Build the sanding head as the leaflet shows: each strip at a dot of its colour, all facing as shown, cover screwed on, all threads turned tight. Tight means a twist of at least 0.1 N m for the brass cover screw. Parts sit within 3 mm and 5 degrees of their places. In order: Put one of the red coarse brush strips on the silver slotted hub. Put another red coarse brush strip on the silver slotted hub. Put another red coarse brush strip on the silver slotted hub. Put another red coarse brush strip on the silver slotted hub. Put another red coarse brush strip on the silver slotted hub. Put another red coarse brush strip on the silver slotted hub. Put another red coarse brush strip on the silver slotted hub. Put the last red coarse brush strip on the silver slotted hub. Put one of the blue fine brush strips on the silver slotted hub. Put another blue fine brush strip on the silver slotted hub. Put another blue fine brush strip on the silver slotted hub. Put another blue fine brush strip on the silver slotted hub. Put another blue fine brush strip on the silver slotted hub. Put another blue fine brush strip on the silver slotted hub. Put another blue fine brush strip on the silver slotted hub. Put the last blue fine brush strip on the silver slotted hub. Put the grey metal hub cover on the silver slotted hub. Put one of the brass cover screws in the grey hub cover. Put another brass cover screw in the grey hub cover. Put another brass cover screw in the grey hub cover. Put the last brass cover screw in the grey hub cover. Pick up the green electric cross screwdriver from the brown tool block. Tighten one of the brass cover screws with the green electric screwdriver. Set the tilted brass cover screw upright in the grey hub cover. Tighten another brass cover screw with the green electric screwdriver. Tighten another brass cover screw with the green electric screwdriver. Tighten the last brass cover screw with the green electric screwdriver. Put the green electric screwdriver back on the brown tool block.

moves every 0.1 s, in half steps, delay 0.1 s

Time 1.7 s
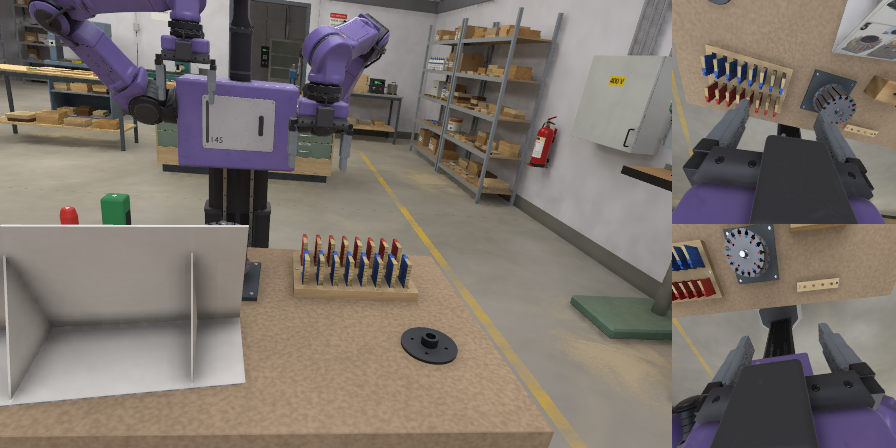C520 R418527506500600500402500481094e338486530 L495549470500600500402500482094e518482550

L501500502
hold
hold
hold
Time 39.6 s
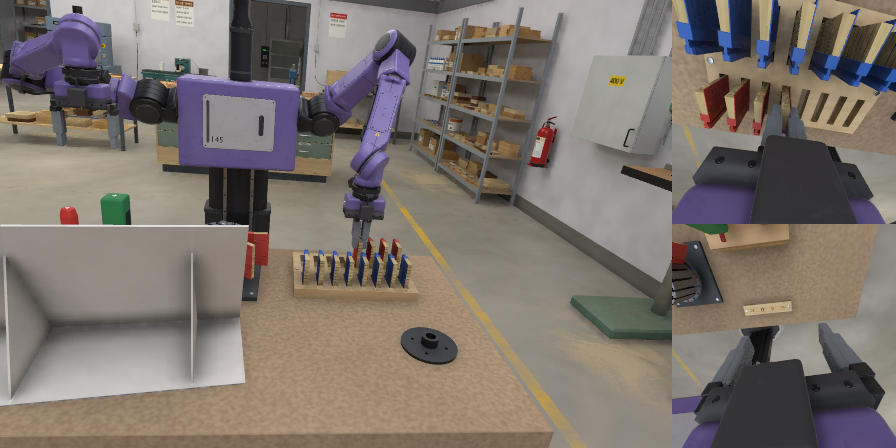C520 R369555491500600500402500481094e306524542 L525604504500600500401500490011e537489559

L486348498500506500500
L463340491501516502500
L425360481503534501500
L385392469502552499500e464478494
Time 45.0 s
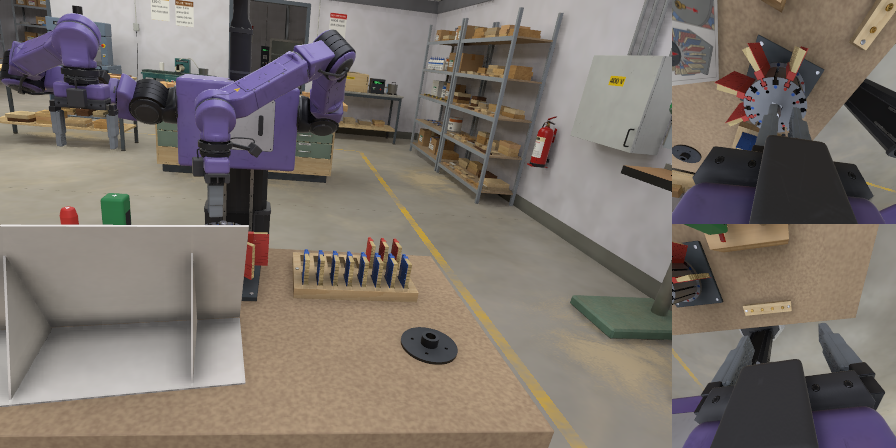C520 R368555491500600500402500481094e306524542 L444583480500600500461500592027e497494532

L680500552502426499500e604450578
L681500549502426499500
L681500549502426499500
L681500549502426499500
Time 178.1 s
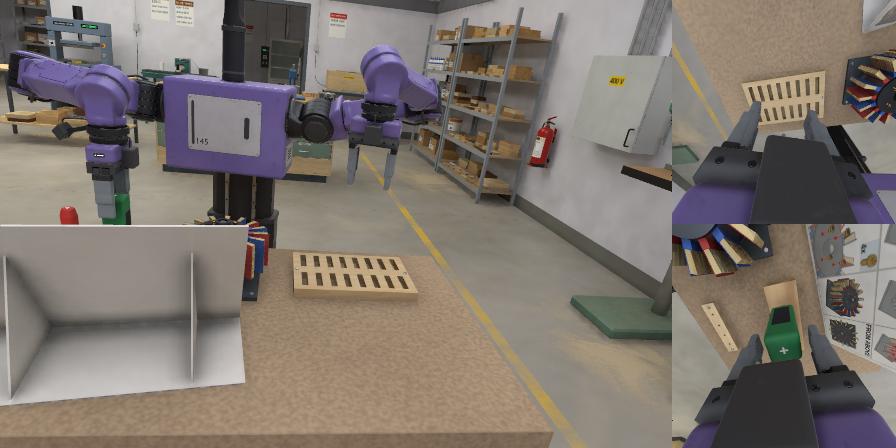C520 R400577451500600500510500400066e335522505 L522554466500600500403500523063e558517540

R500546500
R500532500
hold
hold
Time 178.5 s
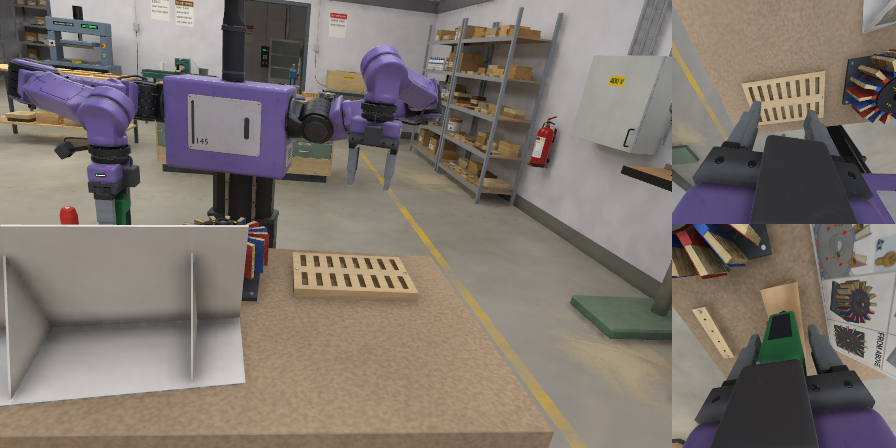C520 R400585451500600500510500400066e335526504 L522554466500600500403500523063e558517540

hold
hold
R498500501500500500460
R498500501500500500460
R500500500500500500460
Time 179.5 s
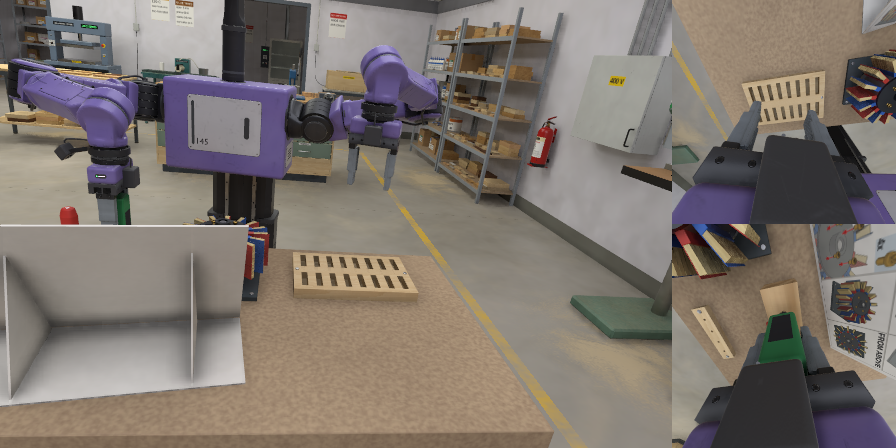C520 R399584451500600500510500400046e335525504 L522555466500600500403500523063e558517540

R518342511
R544332524
R582350540e561412508
R616382557e578424502
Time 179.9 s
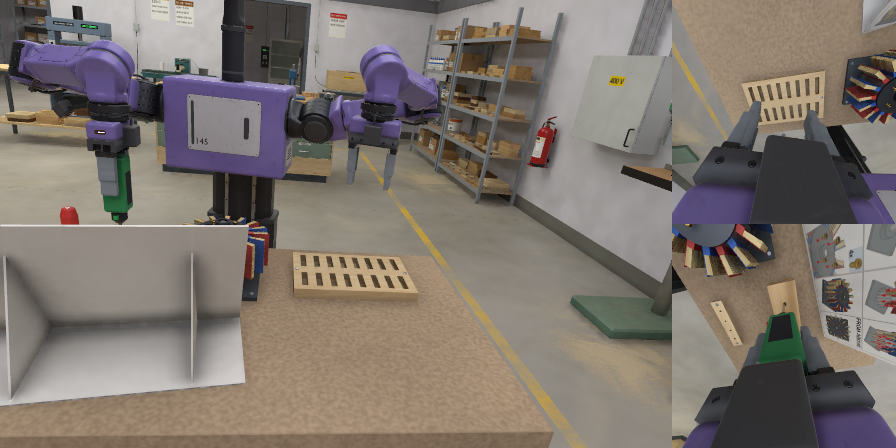C520 R402562452500600500509500400046e337514506 L521554466500600500403500523063e558517540

R642422570e592442495
R651458576
R640484570
R615498560
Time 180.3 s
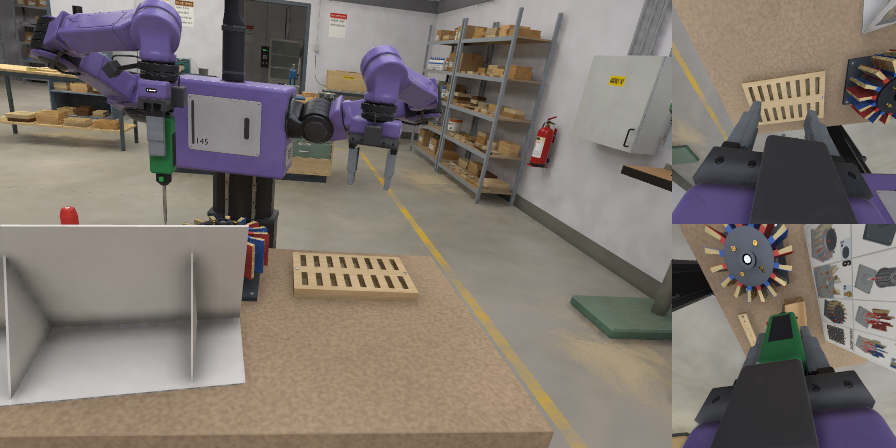C520 R423546463499600500509500400046e352503506 L522555466500600500403500523063e558517540

R581506542
R544516524e527506492
R520516511e507512492
Re499512494
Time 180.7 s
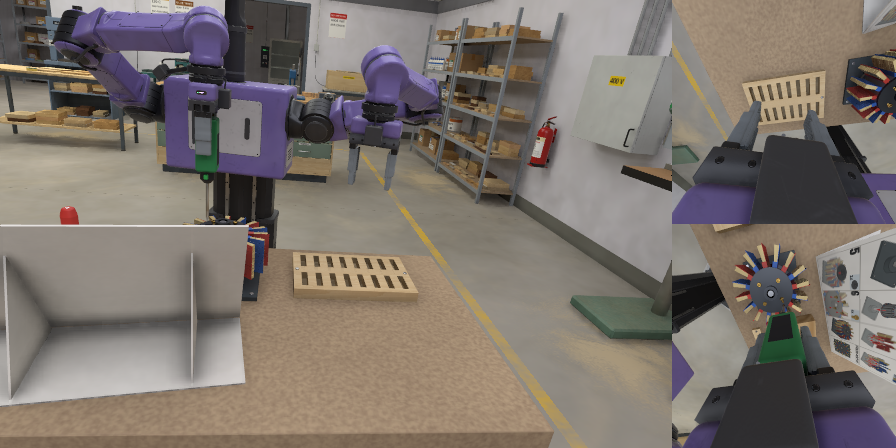C520 R439547471499600500509500400046e363500505 L522554466500600500403500523063e558517540

R501504502
hold
hold
hold
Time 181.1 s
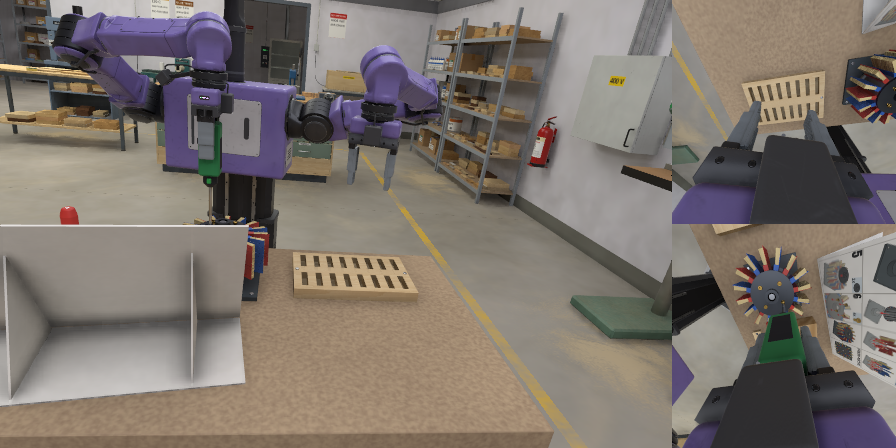C520 R439549471499600500509500400046e363502504 L522554466500600500403500523063e558517540

hold
R496504500
R494510501
R496514500
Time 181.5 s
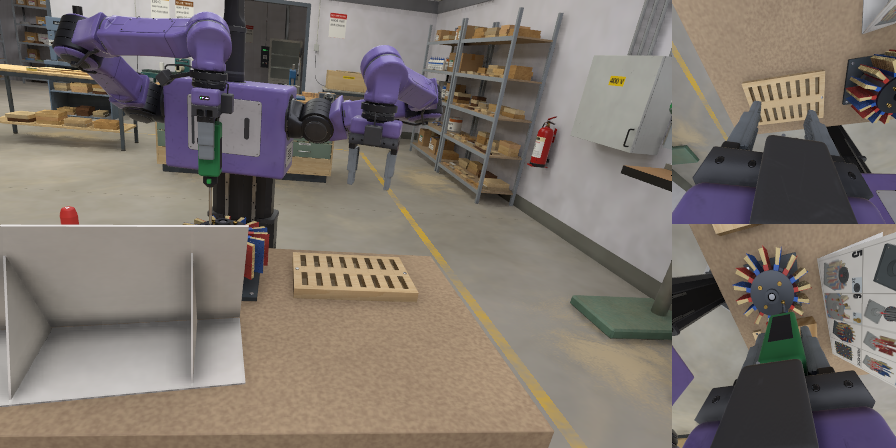C520 R439549471499600500509500400046e363502504 L522554466500600500403500523063e558517540

R498514501
R498516501
R498516501
R498516501499502498500
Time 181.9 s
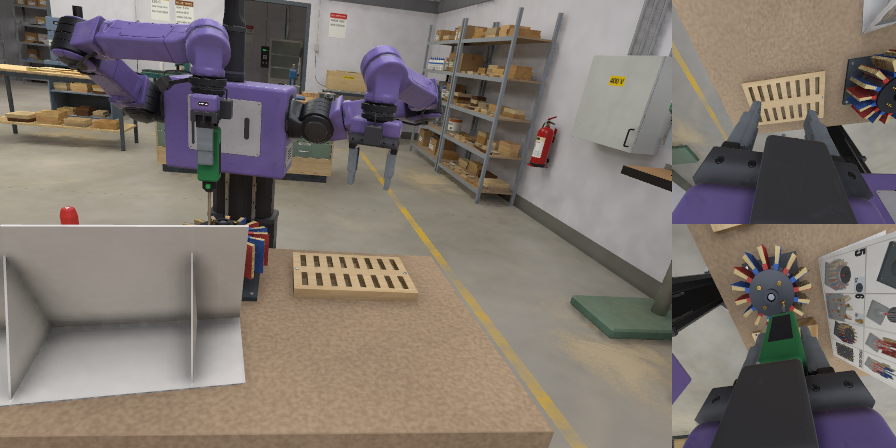C520 R439552471500600500509500400046e362503504 L522554466500600500403500523063e558517540

R500518500
R502516499
hold
hold
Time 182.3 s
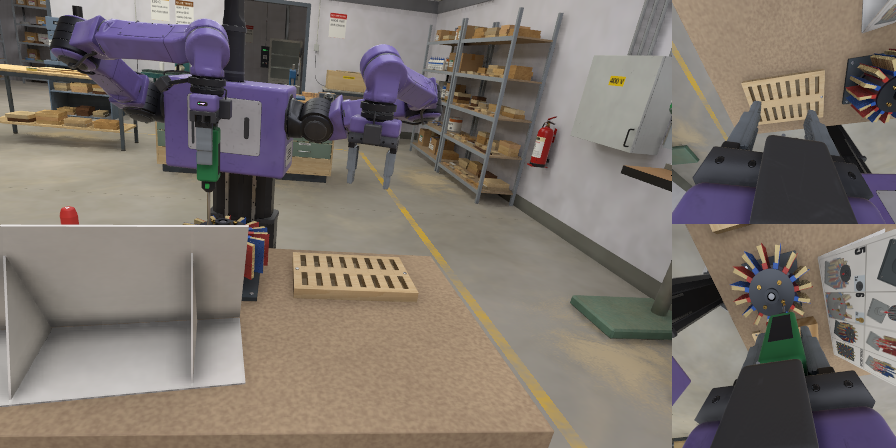C520 R438552472500600499509499400046e361503504 L521554466500600499403500523063e558517540

hold
R499500503500502500500
R497506503
R499512503
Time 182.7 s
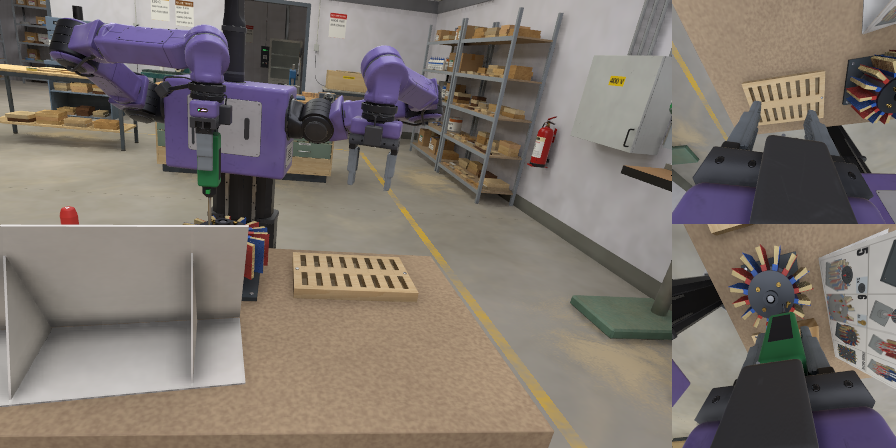C520 R439555471500600500508500400046e361504503 L522554466500600500403500523063e558517540

R500516500
R499518498
hold
R500508500
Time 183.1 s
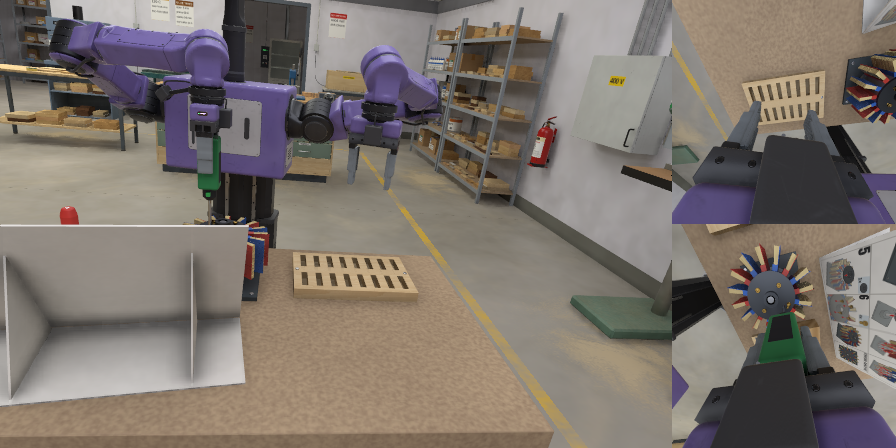C520 R439556471501600500508500400046e361505503 L522554466500600500403500523063e558517540

R498506501
R498506501499502503500
R498508501
R498512501
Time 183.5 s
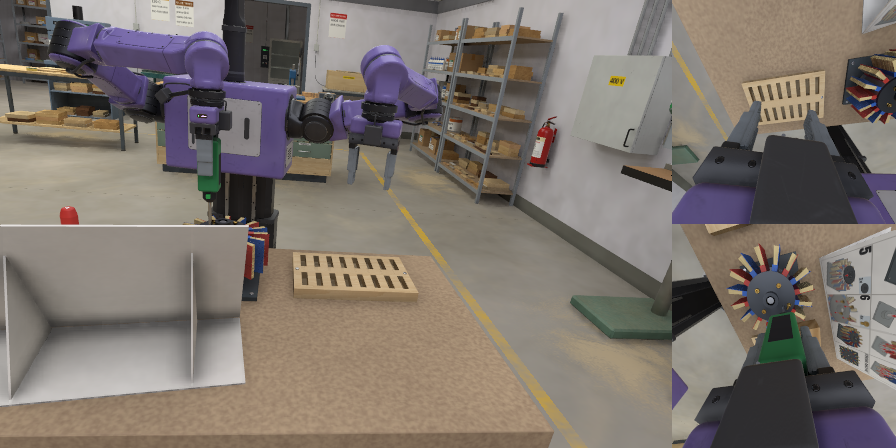C520 R439557472501600500507500400046e360505503 L522554466500600500403500523063e558517540

hold
R497512499
R497510499
R497512499501502502500
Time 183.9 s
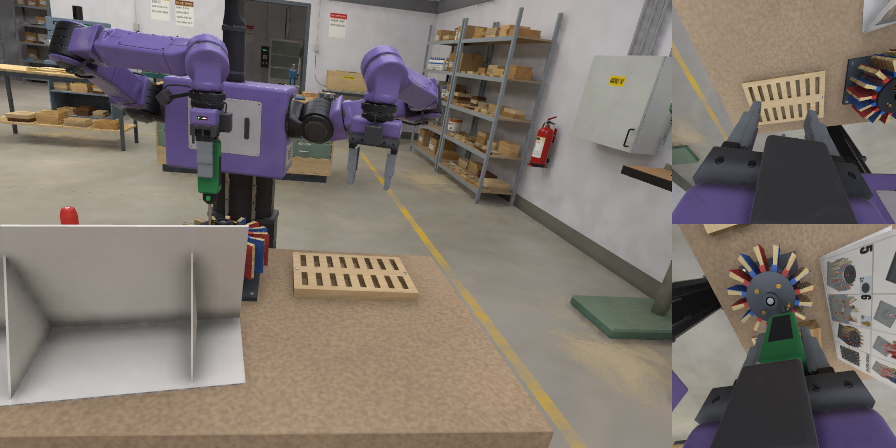C520 R439558472501600500507499400046e360505503 L522554466500600500403500523063e558517540

hold
R497514499
hold
hold
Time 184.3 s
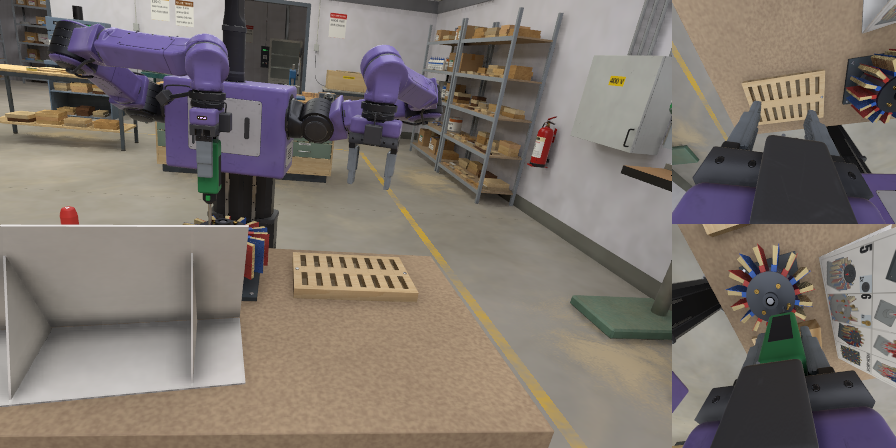C520 R439558472501600499506499400046e360505503 L522554466500600500403500523063e558517540

hold
hold
R499516498501502502500
hold
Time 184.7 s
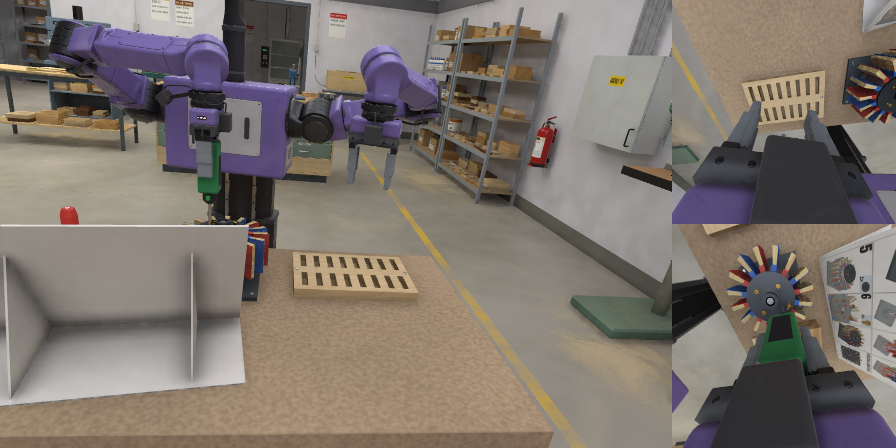C520 R439558472501600499506499400046e360505503 L522554466500600500403500523063e558517540

R499514498
hold
hold
hold
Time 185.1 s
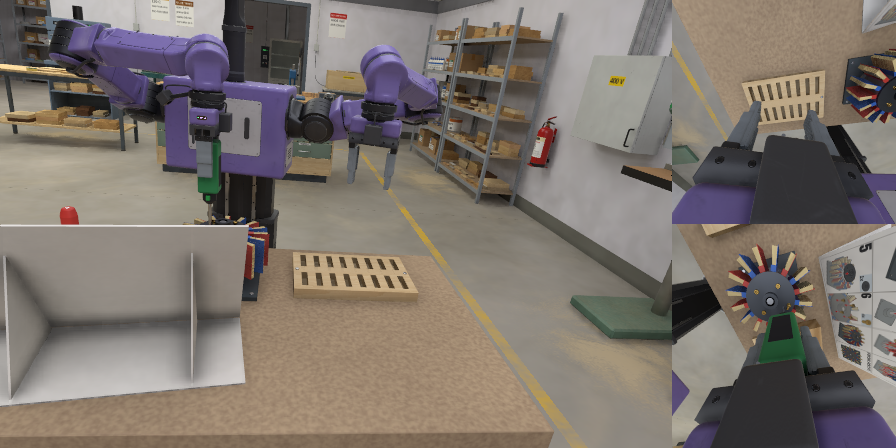C520 R439558472501600499505499400046e361505503 L522554466500600500403500523063e558517540

R497516499
hold
hold
hold
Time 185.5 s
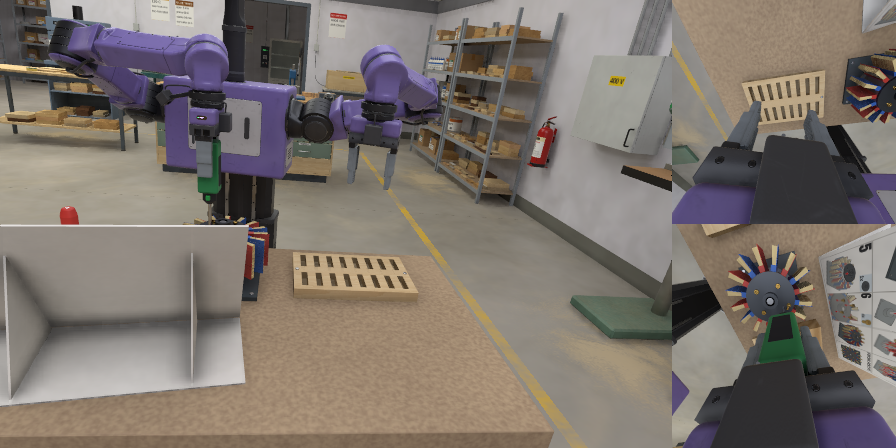C520 R439558472501600499505499400046e360505503 L522554466500600500403500523063e558517540

R499516498
hold
R499516498501502502500
hold
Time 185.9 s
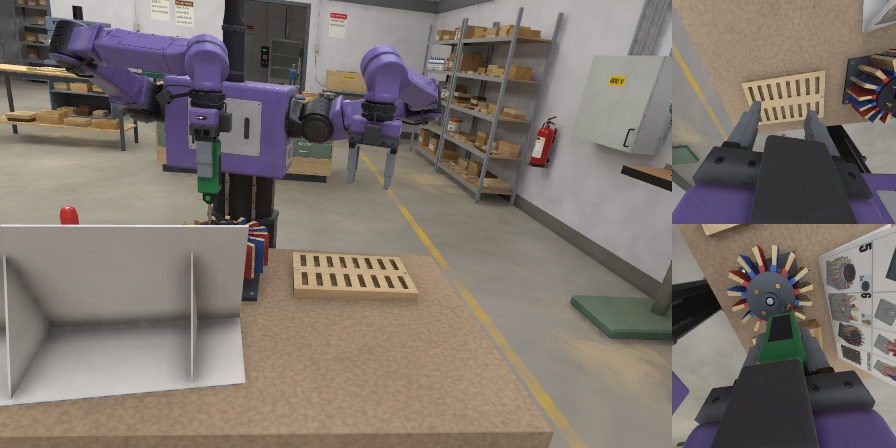C520 R439558472501600499505499400046e360505503 L522554466500600500403500523063e558517540

R499514498
hold
R499516498
hold
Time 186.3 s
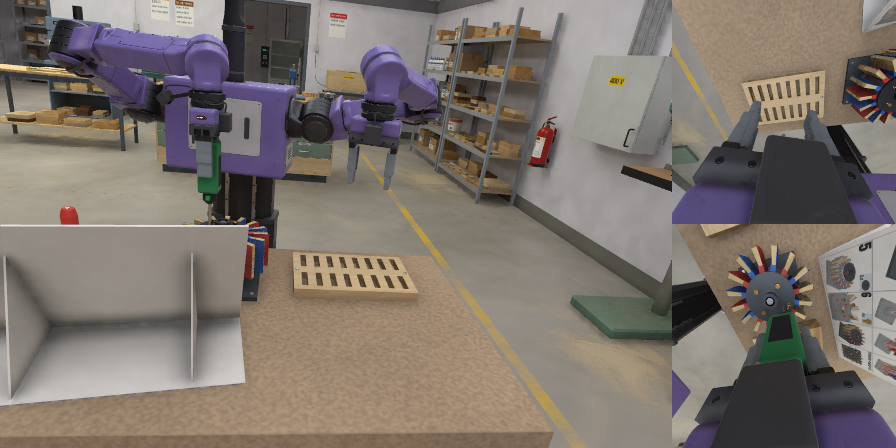C520 R439558472501600499504499400046e361505503 L522554466500600500403500523063e558517540

R499516498501502502500
hold
R499514498
hold
